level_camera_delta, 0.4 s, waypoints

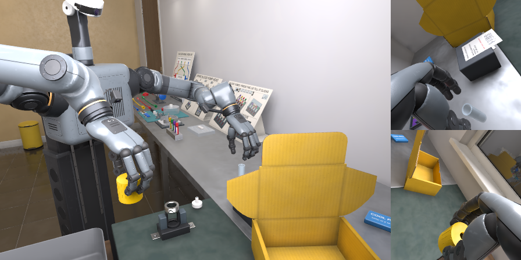R -137 261 498, -1 100 0, 84 1 -54, 37, tips 17 20 123, 26 71 125, 6 77 124, -14 68 121. L 142 371 887, 0 100 1, -61 -1 80, 46, tips 17 -15 124, 26 -77 125, 6 -78 124, -15 -77 121. Base. Camera 496, -1 30 95, 100 4 0

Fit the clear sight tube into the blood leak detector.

R500500500500500500485t503526492i500490498m500486496r499499500 L496512498500500501499t499499500i500500500m500500500r500500500 B500500500
